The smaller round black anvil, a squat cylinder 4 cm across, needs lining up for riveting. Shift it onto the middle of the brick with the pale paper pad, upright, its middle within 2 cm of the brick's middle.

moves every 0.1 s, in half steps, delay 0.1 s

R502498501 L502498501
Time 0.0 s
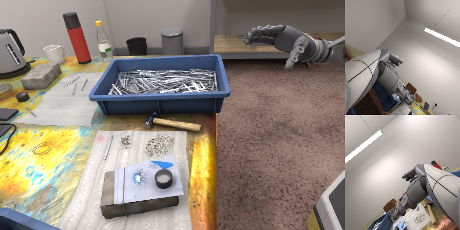C538 R556556386424501435441459569104t509490633i525612635m507613635r489613631e689589422 L575551255417497556551535578104t509510633i525388635m506387635r489387631e708596256

hold
Rr500489501
Rr499455493
Ri501500500r499437468
Rr500447443
Rr500476450
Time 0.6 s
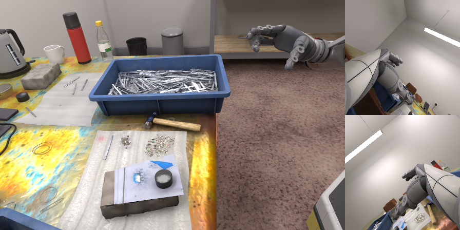C538 R556556386424501435441459569104t509490633i525612635m507613635r488556612e689589422 L575551255417497556551535578104t509510633i525388635m506387635r489387631e708596256

hold
Rr501500492
Rt500501500i500499500m500499500
R493500496503496499500r501500499
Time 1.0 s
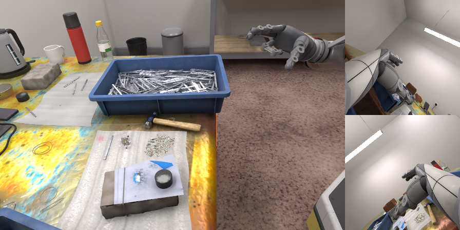C538 R556556386424501435441459569104t509490633i526612635m507613635r489543572e689589422 L575551255417497556551535578104t509510633i525388635m506387635r489387631e708596256

R478502489504492493500t500502500i500499500
R461506484508488488500t500503501i500498501
R448510478511484485500t500502501
R440512471514480481500e411520519
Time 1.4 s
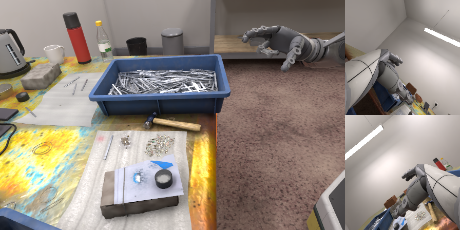C538 R551557383429507430434460563102t509492634i526610635m507612635r489543572e679593423 L575551255417497556551535578104t509510633i525388635m506387635r489387631e708596256

R432512469517478478500t500506501i500497500m500498500r500500499e396514533
R427516465520478477500t500501500i500502500r500500499e386508532
R423518464522478477500t500501499i500499499m500496500r500501500e379504526
R421520459524480478500t499501500i500499500m500498500r500500501e374500516
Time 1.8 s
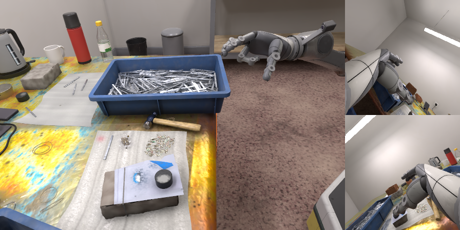C538 R537561376443526422420464547097t510496634i526609636m507610635r489543571e657595430 L575551255417498556551535578104t509510633i525388635m506387635r489387631e708596256

R419522456524484478500t500513502i499493502m500493501r500500498e372494509
R418524454524488476500t500501500i500498500m500498500r500499500e371490498
R419528452527490475500t499501500i500499500m500498500e373486486
R417532449529494475500t499508500i500496500m500495500r500500499e375486470
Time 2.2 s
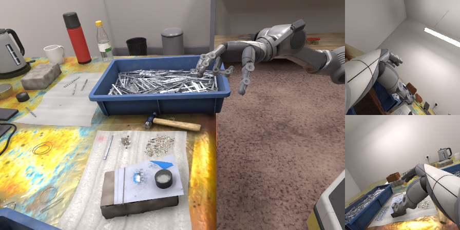C538 R520567367458546422410471532087t510501635i525604636m507605636r489543570e631593430 L575551255417498556551535578104t509510633i525388635m506387635r489387631e708596256

R418536447529500475500t500498499i500501499m500498500r500501501
R423540445527504475500t500498499i500498500m500498500
R427544444527508475500t499501500i500499500m500497500r500500501
R434548444526512477500t500498500i500500499m500499500e411482429
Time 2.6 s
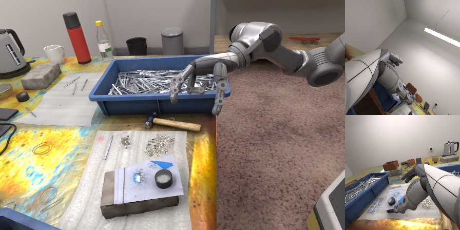C538 R504577356468566432405482527086t510500634i525603636m507602636r489544571e609589421 L575551255417498556551535578104t509510633i525388635m506387635r489387631e708596256

R438554443524514476500i500502500e422484420
R449556447522516475500t500507500i500497500m500496499r500500499
R460554452520516477500t500497499i500498500m500499500r500500501e430466464
R473548460516514482500t500500499i500497500r500500501e430450504
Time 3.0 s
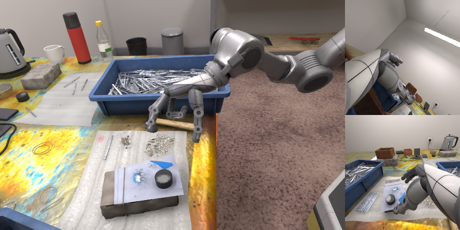C538 R492589346476580446406494534080t511504635i525601636m506599635r489543571e595585408 L575551255417498556551535578104t509510633i525388635m506387635r489387631e708596256

R483538474513512485500t499502500i500499500m500498500r499500500e437446520
R492524485509508490500t500518500i500493501m500491499r500500497e459462512
R498510493t500500499i500499500m500501500r500500499
Rt499495499r501500501
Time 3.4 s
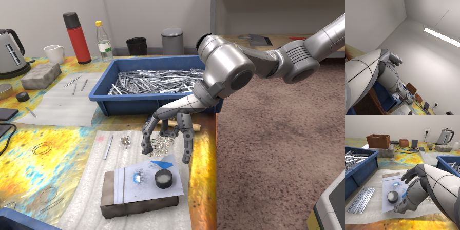C538 R489596341479586454409500541068t512511635i525597636m506594635r489543570e586577411 L575551255417498556551535578104t509510633i525388635m506387635r489387631e708596256

Rr500500502
Rr500500501
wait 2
R504494499
hold
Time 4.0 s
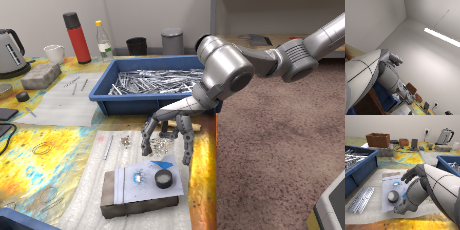C538 R489597341480587454409500540081t511502634i525599636m507600636r489543571e586577411 L575551255417497556551535578104t509510633i525388635m506387635r489387631e708596256

hold
hold
R500508492t500502500m500498500e494496498
R497522482t501505500i500496500m500495500e490492497
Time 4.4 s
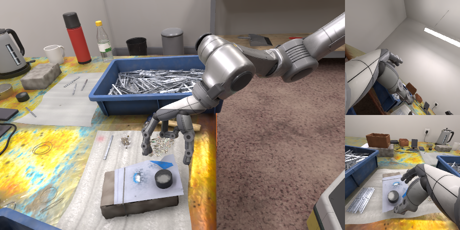C538 R489596341480587454409500540081t511502634i525599636m507600636r489543571e585577411 L575551255417497556551535578104t509510633i525388635m506387635r489387631e708596256

R494532477i500493500e487488496
R493534477t501506500i500490500m500495500e485486495
R494530479t501507500i500490500m500493500e485488495
R496526484t501505500i500497500m500495500e487490494
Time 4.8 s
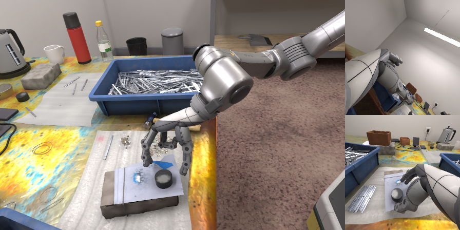C538 R487603336480587454409500540067t512508634i525590636m507594636r489543571e583574411 L575551255417498556551535578104t509510633i525388635m506387635r489387631e708596256

R497518489t501504500i500497500m500495500e491494495
R499510491t500499500i500500499m500499500e494496494
Rt500505500i500496499m500497499r500500499
Rt500501500i500499500m500498500r500500499
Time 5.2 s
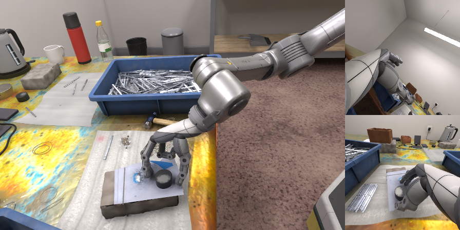C538 R486607334480587454409500540059t512512634i525586635m506589635r489543571e581573410 L575551255417497556551535578104t509510633i525388635m506387635r489387631e708596256

Rm500499500r501500500
Rt500507500i500497500m500496500r500500499
Rt501515498i500492499m500493498r500500497
Rt502522497i499488499m500489498
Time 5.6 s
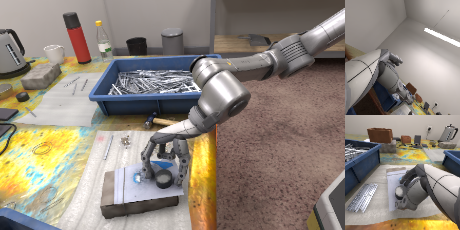C538 R486607334480587454409500540046t514521634i525582635m506584635r489543570e582573410 L575551255417497556551535578104t509510633i525388635m506387635r489387631e708596256

Rt501520496i499489498m500489498r500500497
Rt501515497i499490499m500490499r500500497
Rt501516496i499489498m500490498r500500497
R503492499t501517496r500500497
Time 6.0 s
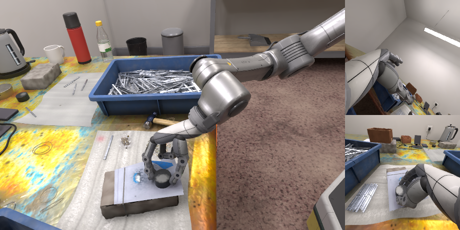C538 R486607334480587454409500540034t515527633i525577635m507578634r489544566e582573410 L575551255417497556551535578104t509510633i525388635m506387635r489387631e708596256

R503482499t501518496i499489498m500490498r500501497e490486505
R503470499t501518495r500501497e481474513
R502462501t501519495m500491498e475464520
R504468501t501519495r500501498e478470516
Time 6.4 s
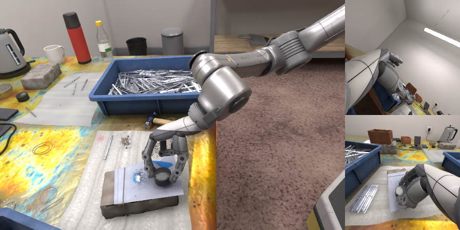C538 R486603334479587454409500540034t515526634i525576635m507577635r489545562e579569413 L575551255417497556551535578104t509510633i525388635m506387635r489387631e708596256

R502480501t501519495
Rt501519495r500501499
Rt501519495r499501499
Rt501519495
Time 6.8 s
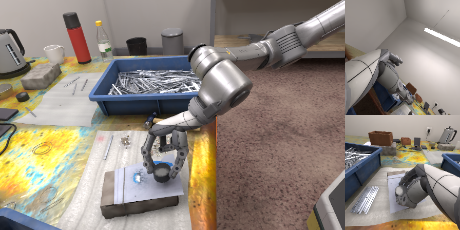C538 R486601334480587454409500540034t515526634i525576635m507577635r489546560e577567414 L575551255417497556551535578104t509510633i525388635m506387635r489387631e708596256

R495492503t501519495
R480490504t501519495
R465490506t501519495
R453494509t501519495
R451500510t501519495
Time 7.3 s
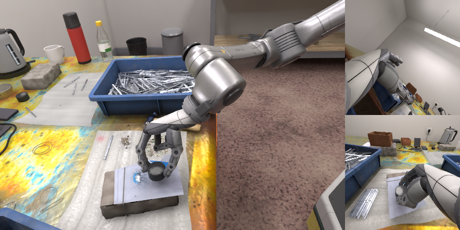C538 R481600335480587454408500540034t515526634i525576635m507577635r488546560e574564412 L575551255417498556551535578104t509510633i525388635m506387635r489387631e708596256

R455510509t501519495
R469518507499498502500t501519495
R484524504t501519495
R496522501t501519495
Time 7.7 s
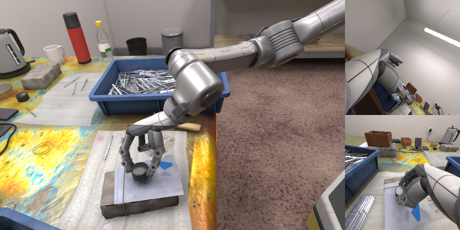C538 R472604337480587454408500539034t515526634i525576635m507577635r488546560e572563409 L575551255417498556551535578104t509510633i525388635m506387635r489387631e708596256

R503514499t501519495
R502506501t501519495
Rt501519495
Rt501519495
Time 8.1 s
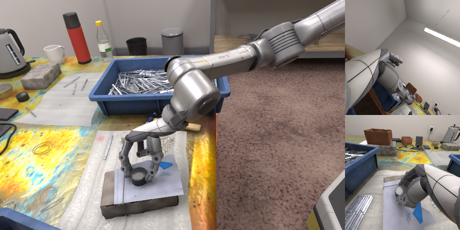C538 R472607337480586454408500539034t515526634i525576635m507577635r488546560e572563408 L575551255417497556551535578104t509510633i525388635m506387635r489387631e708596256

Rt501519495
Rt501519495m500491497
Rt501510498i500495499m500495499
Rt500501500i500500501m500500501
Rt500499500i500501500m500501500
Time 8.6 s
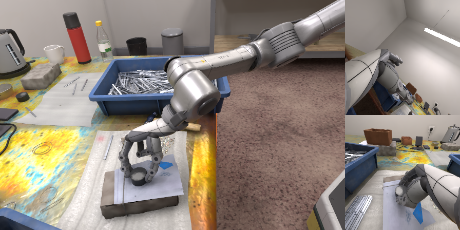C538 R472607337480586454408500539036t514525634i526577636m507578636r488546560e572563408 L575551255417497556551535578104t509510633i525388635m506387635r489387631e708596256

R504498499
Rt500500499i500501499m500501499
R503498499t500499500i500501500m500501500
Rt499495500i499505500m500505500r500500501
Rt499494500i500506500m500506500r500498505
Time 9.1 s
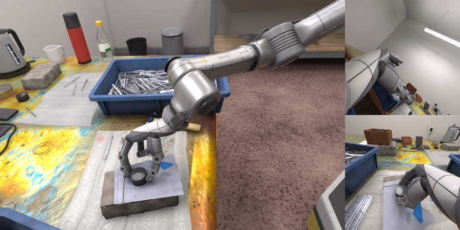C538 R472607337480586454408500539041t514523634i525579636m507581635r488546560e572563408 L575551255417497556551535578104t509510633i525388635m506387635r489387631e708596256

Rt499495500i500504500m500504500r501499506
Rm500500501r501499506
R503492503t499497500i500502500m500501500r500499506
R506486506t499494501i500506500m500505500r500499505
